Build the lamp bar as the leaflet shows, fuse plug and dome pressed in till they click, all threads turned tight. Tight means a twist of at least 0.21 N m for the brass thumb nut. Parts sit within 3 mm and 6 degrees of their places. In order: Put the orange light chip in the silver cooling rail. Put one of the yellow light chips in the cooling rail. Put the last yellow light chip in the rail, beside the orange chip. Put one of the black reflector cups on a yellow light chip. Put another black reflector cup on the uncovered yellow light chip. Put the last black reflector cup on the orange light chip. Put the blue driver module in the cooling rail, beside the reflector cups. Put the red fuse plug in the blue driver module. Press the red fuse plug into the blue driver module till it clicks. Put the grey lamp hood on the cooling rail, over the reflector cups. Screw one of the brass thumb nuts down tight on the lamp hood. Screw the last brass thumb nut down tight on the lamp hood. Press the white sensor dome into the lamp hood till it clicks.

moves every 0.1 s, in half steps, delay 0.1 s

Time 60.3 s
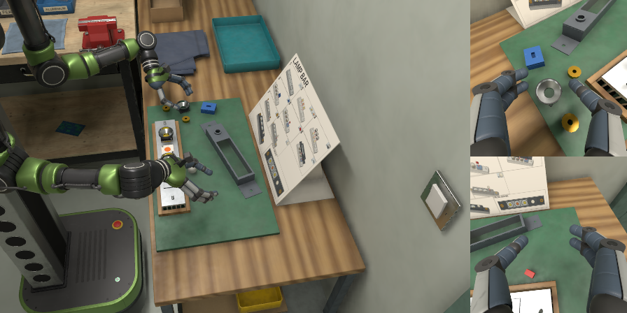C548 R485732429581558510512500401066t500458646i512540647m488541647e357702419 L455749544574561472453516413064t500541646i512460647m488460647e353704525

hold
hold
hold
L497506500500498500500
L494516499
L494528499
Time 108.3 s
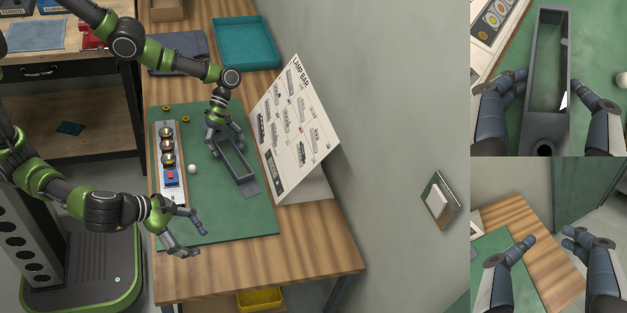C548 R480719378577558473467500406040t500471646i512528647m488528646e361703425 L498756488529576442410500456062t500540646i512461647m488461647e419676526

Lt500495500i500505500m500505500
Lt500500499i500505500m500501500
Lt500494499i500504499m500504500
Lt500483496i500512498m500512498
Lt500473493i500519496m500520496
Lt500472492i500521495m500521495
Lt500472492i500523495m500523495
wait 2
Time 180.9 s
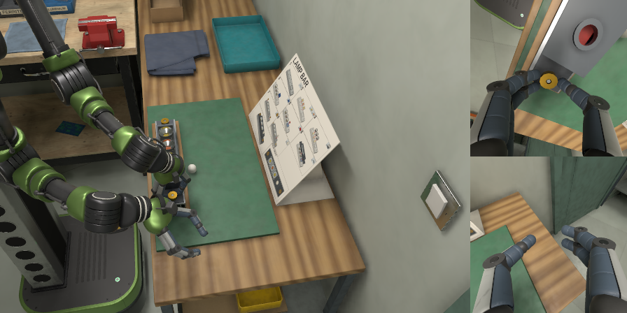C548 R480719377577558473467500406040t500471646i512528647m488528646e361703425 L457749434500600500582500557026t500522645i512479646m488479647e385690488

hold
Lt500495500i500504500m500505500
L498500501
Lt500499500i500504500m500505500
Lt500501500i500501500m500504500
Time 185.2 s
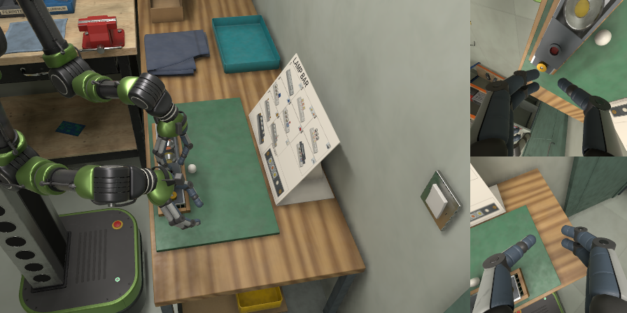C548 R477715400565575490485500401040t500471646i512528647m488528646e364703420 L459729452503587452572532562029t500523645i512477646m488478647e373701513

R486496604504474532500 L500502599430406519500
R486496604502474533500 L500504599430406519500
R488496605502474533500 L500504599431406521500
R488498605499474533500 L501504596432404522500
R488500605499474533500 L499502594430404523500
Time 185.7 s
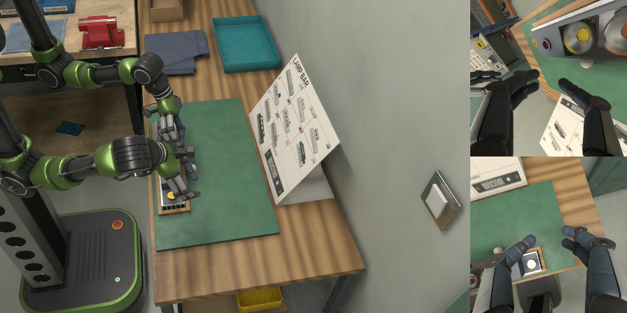C548 R474715421548588501503500400040t500471646i512528647m488528646e373704416 L460728471535558427519572567029t500524645i512477646m488477647e355704524

R486504604498474531500 L500502592432404525500
R488508603496474532500 L500502592432406525500
R488516603495474531500 L500502592430406526500
R488522603495474531500 L500502592428408527500
R488532600494476529500 L501502590427408528500
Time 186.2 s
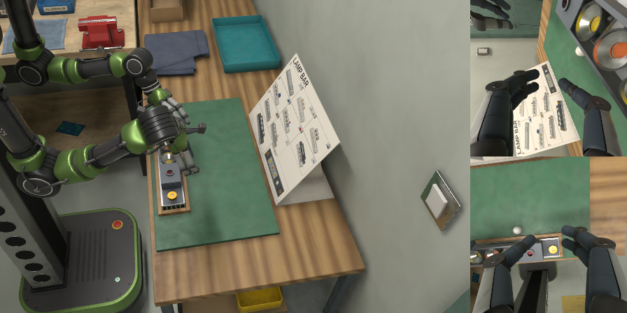C548 R472717443526596505521499402040t500471646i512528647m488528646e385703418 L462728490573535441472594521029t500524645i512477646m488477647e339703526

R488540595494478529500 L503500589427410528500
R490552589492478526500 L503498589426412531500
R490562581492480523500 L504498591424414531500
R491576569494482519500 L504498591422416532500
R491584556496486515500 L504498591419416532500
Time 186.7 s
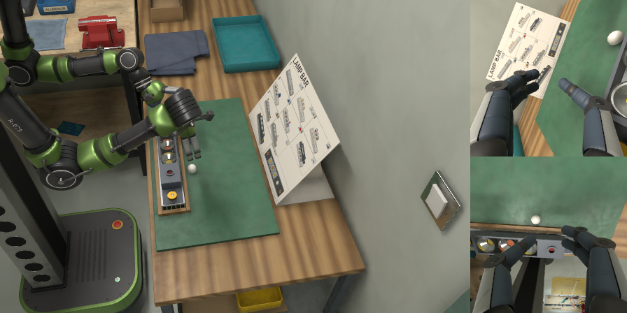C548 R470727461507600502535499406040t500471646i512528647m488528646e394701423 L463728510592531477461578451029t500524645i512477646m488477647e332701523

R494588539498490511500 L504498591417420533500
R494584526497494507500 L507498591416422531500
R495574514 L509500590415428530500
R497560507 L508504586418432527500
R497542502 L505512571434448521500
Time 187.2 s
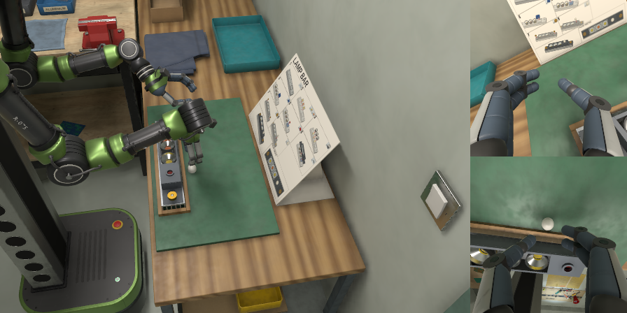C548 R469744468500600500541500409040t500471646i512528647m488528646e395701424 L465729529588548505490528405029t500524645i512477646m488477647e335702520

R498526501 L502520550452462515500
R497512500500500500500 L501520529471480508500
R499504498 L499514513
L498506504496496501500
hold
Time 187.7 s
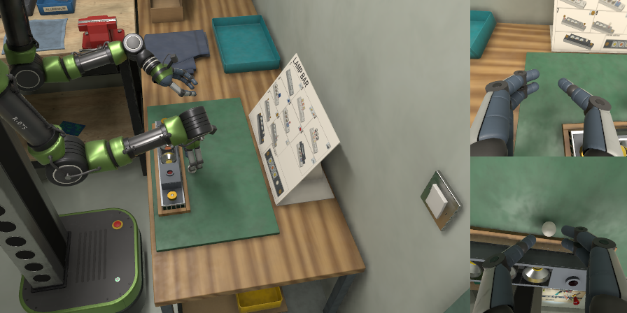C548 R469749468500600500541500409040t500471646i512528647m488528646e395701424 L466732537581558508510500400029t500524645i512477646m488477647e338702519

hold
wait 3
L499500498
L498500497
hold
hold
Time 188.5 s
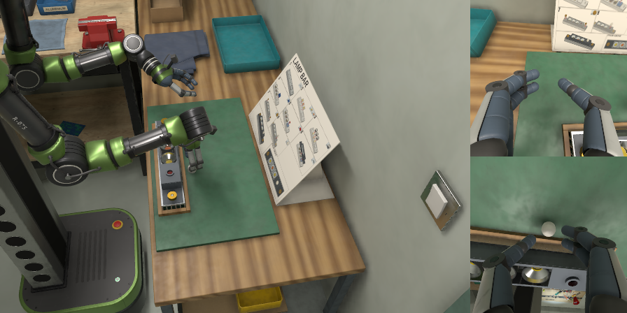C548 R469749468500600500541500409040t500471646i512528647m488528646e395701424 L466733537581558509510500401029t500524645i512477646m488477647e338702519

L499498498
R499500498
hold
R499504498
R497512500
R497526502
R497542502
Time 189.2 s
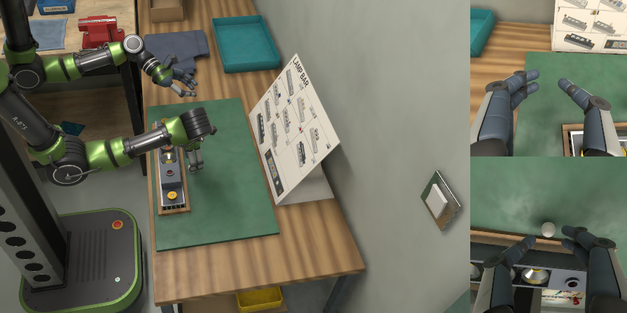C548 R469750468500600500541500409040t500471646i512528647m488528646e395701424 L466733537581558509510500401029t500524645i512477646m488477647e338702519

R497544502
R497536500
R497522500
hold
hold
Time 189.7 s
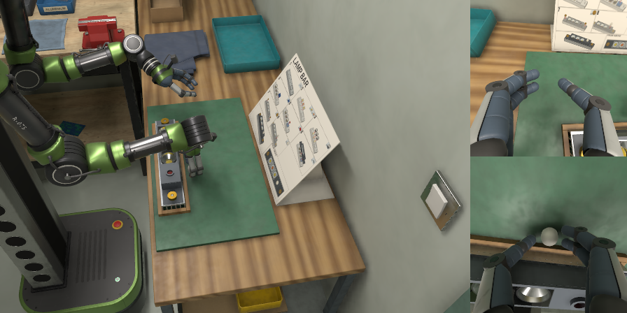C548 R469757468500600500541500409040t500471646i512528647m488528646e394701424 L466733537581558509510500401029t500524645i512477646m488477647e338702519

hold
hold
Rt500508500i500492500m500493500
Rt500512500i500487500m500489500
Rt500512500i500487500m500489500
Rt500503499i500497499m500498500
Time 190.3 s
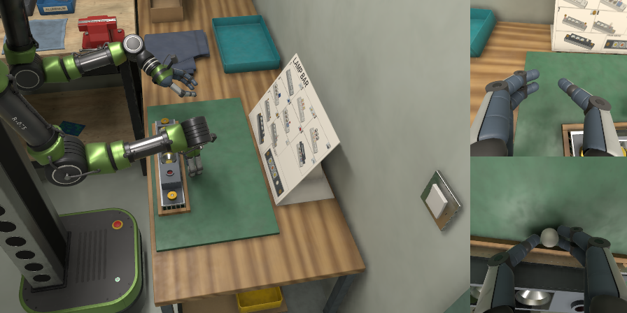C548 R469757468500600500541500409021t500481646i512519647m488519646e394701424 L466733537581558509510500401029t500524645i512477646m488477647e338702519

Rt500510496i500492497m500493498
Rt500518492i500486494m500488495
Rt500522489i500481492m500483493
Rt500519491i500482493m500485494
Rt500516494i500484494m500487495
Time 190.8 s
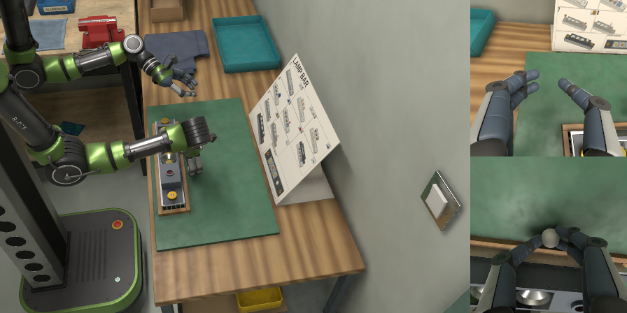C548 R469757468500600500541500409016t500484644i512518646m488517646e394701424 L466733537581558509510500401029t500524645i512477646m488477647e338702519

Rt500515494m500486495
hold
hold
R499486498
R499472498
R498442497500502500500
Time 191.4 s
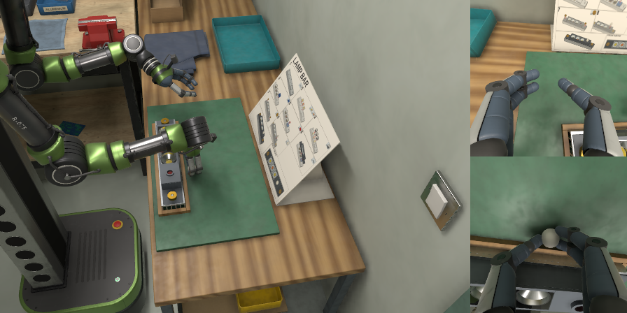C548 R469757468500600500541500409017t500484644i512518646m488517646e394701424 L466733537581558509510500401029t500524645i512477646m488477647e338702519

R493414493500506500500
R478390476500520500500
R461384457500536500500
R438412431500558500500t500518492i500481493m500484494
R423450415501572502500t500520491i500479492m500482493
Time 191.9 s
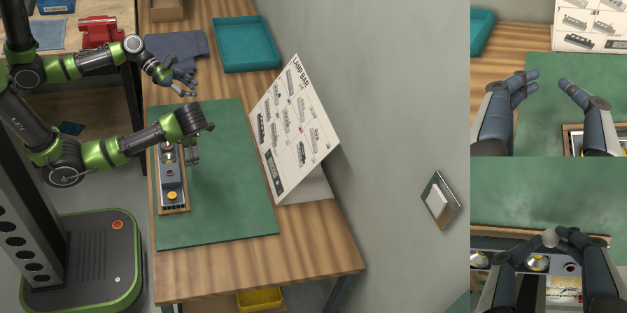C548 R465738464500600500529500404017t500484644i512518646m488517646e388702421 L466733537581558508510500401029t500524645i512477646m488477647e338702519

R429488423501568502500t500523489i500478490m500481492
R448508442500552500500m500481492
R469514468
R487512485t500518493i500482493m500485494
R495508496500504500500t500515494i500484494m500487495
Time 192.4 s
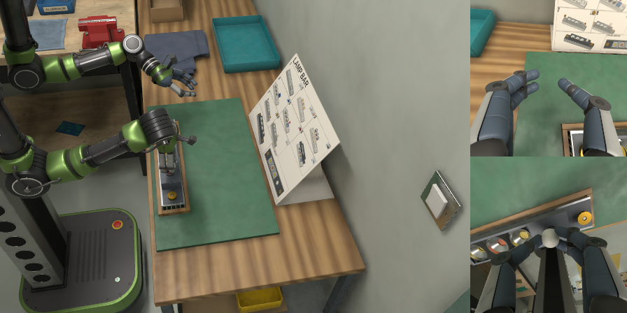C548 R454736452500600500493500400016t500484644i512517646m488517646e372704416 L466732537581557509510500401029t500524645i512477646m488477647e338702519

R499502498
hold
hold
hold
hold
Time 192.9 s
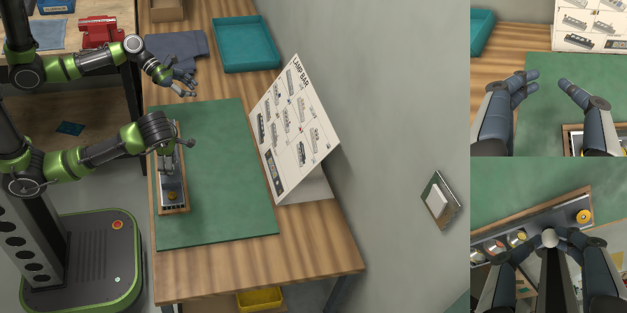C548 R454737452500600501492501400017t500484644i512517646m488517646e371704416 L466733537581558509510500401029t500524645i512477646m488477647e338702519

hold
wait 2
R497500500498500501500
R497502502496500501500
R495504504494500502500
R496504505494500502500
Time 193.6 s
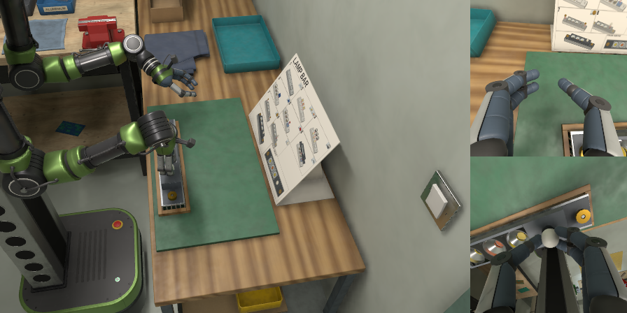C548 R454737452500600499492499400017t500484644i512517646m488517646e372704416 L466733537581558509510500401029t500524645i512477646m488477647e338702519

R497506502
R498508501
R497510500
R497510500
R497510500
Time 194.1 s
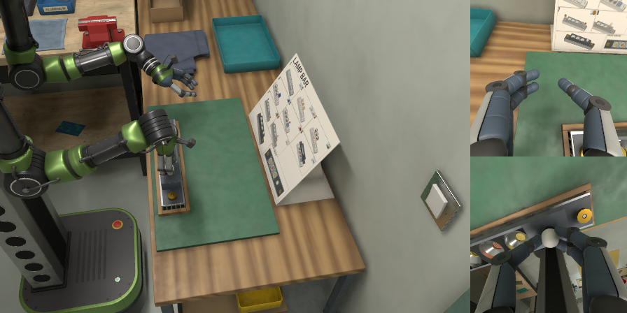C548 R454739452499600497492497400017t500484644i512517646m488517646e372704416 L466733537581558509510500401029t500524645i512477646m488477647e338702519

R498510501
R498510501
R497510500
R499508498
hold
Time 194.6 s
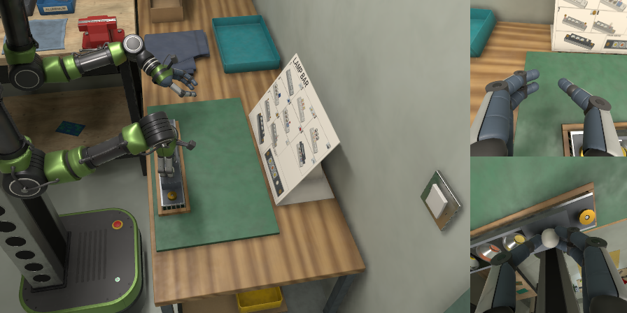C548 R454741453499600497492497400017t500484644i512517646m488517646e371704416 L466733537581558509510500401029t500524645i512477646m488477647e338702519

Rt500518493i500482493m500485494
Rt500520491i500480492m500483493
Rt500523489i500478490m500481491
Rm500481492
hold
R497508500
R497510500
R497514500
R497516500
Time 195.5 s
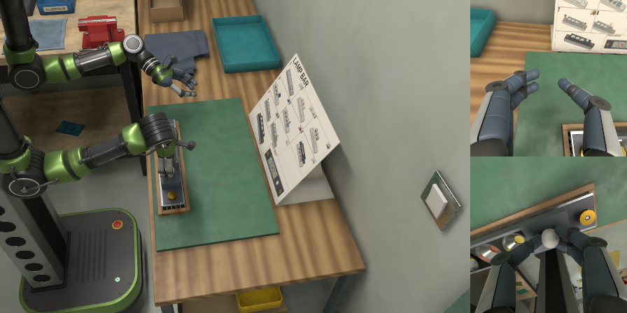C548 R454741453499600497492497400016t500484644i512517646m488516645e371704416 L466732537581557509510500401029t500524645i512477646m488477647e338702519

R497520500
R496522498
Rt500523488i500479492m500482493
hold
hold
hold
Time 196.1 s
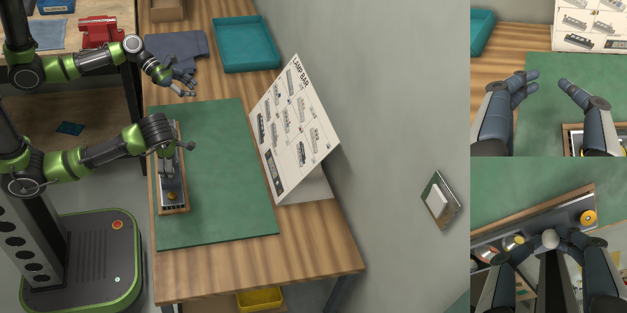C548 R454742453500600497492497400016t500484643i512518646m488517645e371704416 L465732537581557509510500401029t500524645i512477646m488477647e338702519

R499506498t500512495i500489496m500490497
R496496498t500500501i500499500m500499500
R497494500t500499500i500501500m500501500
R497492500t500498500i500502500m500503500
Rt500497499i500503500m500504500
R497494500500500500500i500503500
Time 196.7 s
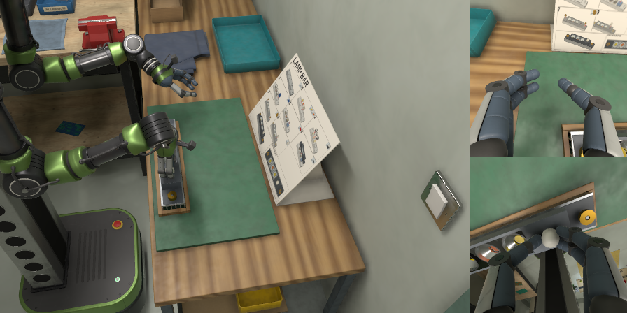C548 R454741453499600497492497400022t500481644i512521646m488520645e371704416 L466733537581558509510500401029t500524645i512477646m488477647e338702519

Rt500498500
Rt500497501i500503500m500502500
R499500498t500496502m500503501
Rt500496502
Rt500497501
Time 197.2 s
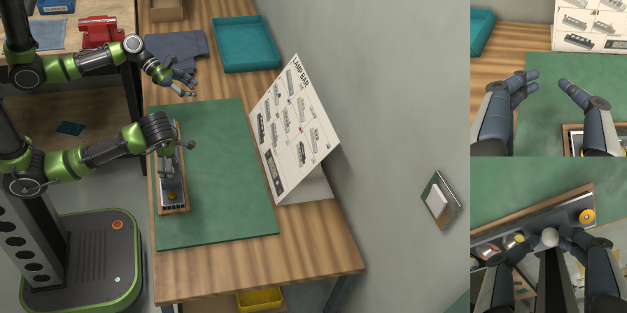C548 R454740452499600497492497400031t500476645i512524646m488524646e371704416 L466733537581558509510500401029t500524645i512477646m488477647e338702519

R497496500
R497482500i500501500m500501500
R500464497500500497500t500499500
R520442483500496480500
R546430464498492457500
R577442439500484426500
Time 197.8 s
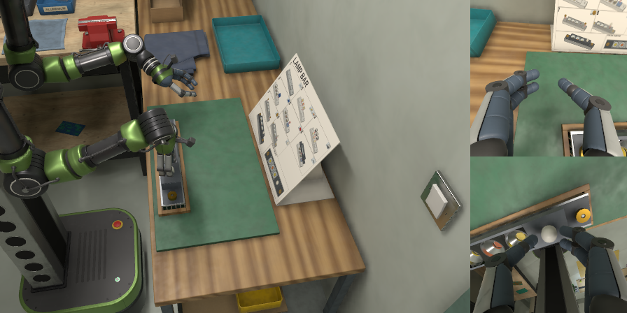C548 R455735451504600497493497400034t500474645i512525646m488525646e371704416 L466733537581558509510500401029t500524645i512477646m488477647e338702519

R602466419501478403500
R614490405503476389500
R617502403507478386500
R598516417507482404500
R572524435504488428500
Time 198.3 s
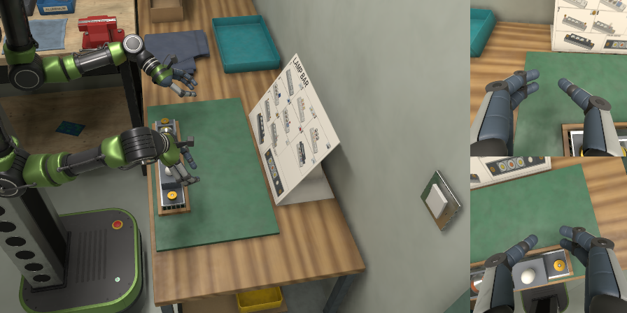C548 R478729436564576505507501400034t500474645i512525646m488525646e358702417 L466732537581557508510500401029t500524645i512477646m488477647e338702519

R541526461503494456500
R520518480
R505510494
hold
R497500500
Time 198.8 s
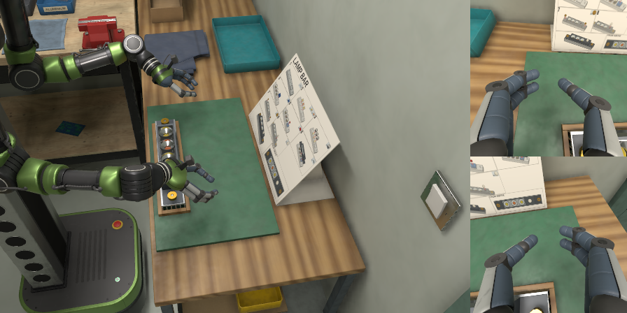C548 R486732429581557509511500401034t500474645i512525646m488525646e357702419 L466733537581558509510500401029t500524645i512477646m488477647e338702519

hold
hold
hold
hold
hold
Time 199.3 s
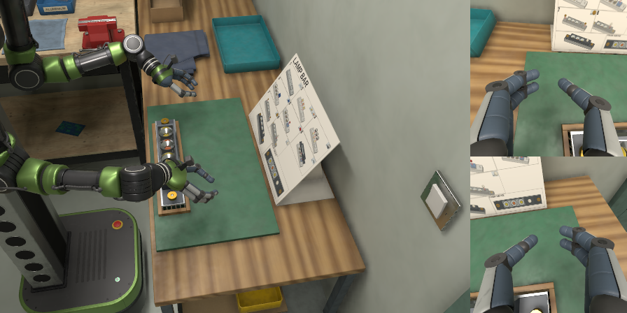C548 R486732429581557509511500401034t500474645i512525646m488525646e357702419 L466733537581558509510500401029t500524645i512477646m488477647e338702519

hold
hold
hold
hold
hold
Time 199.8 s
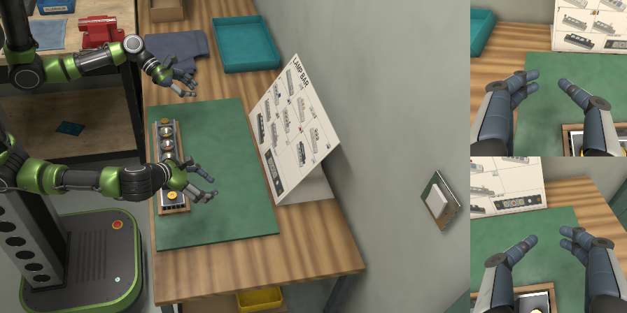C548 R485732429581558509511500401034t500474645i512525646m488525646e357702419 L466733537581558509510500401029t500524645i512477646m488477647e338702519

done
